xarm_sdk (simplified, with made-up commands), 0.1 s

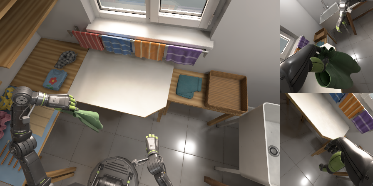R 449 -292 936, 1 1 -100, 94 34 1, 50, tips 15 14 124, 21 79 125, 4 79 125, -12 80 122, -27 82 109. L 510 151 1186, 4 -8 -100, -29 95 -9, 0, tips 24 -61 113, 21 -73 125, 5 -39 121, -13 -52 122, -27 -53 109. Base. Camera 411 -306 1887, 36 16 -92, 25 -97 -7
right.set_servo_cartesian([448.6, -292.0, 936.2, 179.2, -0.4, 109.7])
right.set_gripper_position(444)
right.move_thumb(15.0, 14.1, 124.3)
right.move_index(21.1, 79.3, 125.2)
right.move_middle(4.1, 79.3, 125.2)
right.move_ring(-12.5, 80.0, 121.7)
right.move_little(-27.2, 81.6, 108.8)
left.set_servo_cartesian([510.2, 151.2, 1186.1, -174.9, 0.6, -163.3])
left.set_gripper_position(0)
left.move_thumb(23.6, -60.9, 113.2)
left.move_index(20.6, -73.2, 124.9)
left.move_middle(4.8, -39.4, 121.4)
left.move_ring(-12.6, -51.9, 121.8)
left.move_little(-27.2, -53.4, 109.4)
base.move(0.0, 0.0, 0.0)

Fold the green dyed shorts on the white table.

right.set_servo_cartesian([448.5, -292.3, 936.2, 179.2, -0.4, 109.7])
right.move_thumb(15.1, 14.2, 124.3)
right.move_index(21.2, 80.0, 125.5)
right.move_middle(3.6, 79.9, 125.5)
right.move_ring(-12.0, 79.8, 121.6)
right.move_little(-27.1, 81.7, 108.8)
left.set_servo_cartesian([511.1, 143.9, 1189.2, -175.5, 0.1, -167.6])
left.move_thumb(20.3, -72.7, 104.9)
left.move_index(20.1, -56.8, 120.0)
left.move_middle(5.5, -34.4, 117.5)
left.move_little(-27.1, -53.4, 109.4)
